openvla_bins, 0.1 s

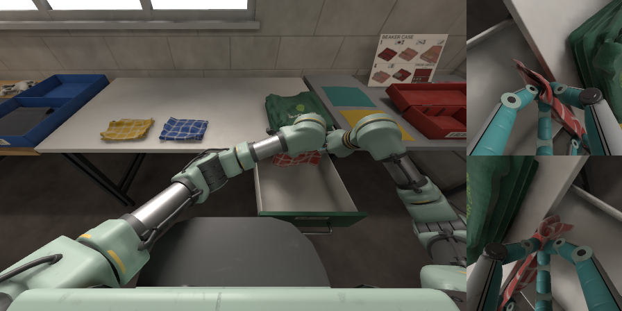R 365 -29 629, 1 12 99, 1 99 -12, 0, tips 0 -14 145, 5 3 144, -4 1 145. L 214 -28 630, 10 12 99, -3 -99 13, 1, tips 0 14 146, 2 -3 146, -7 -4 146. Base. Head 0 49. Camera 1341, 0 -66 -75

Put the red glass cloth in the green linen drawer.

128 130 131 128 128 128 42 128 128 128 128 128 128 128 128 128 128 129 130 129 128 128 51 128 128 128 128 128 128 128 128 128 128 128 128 128 128
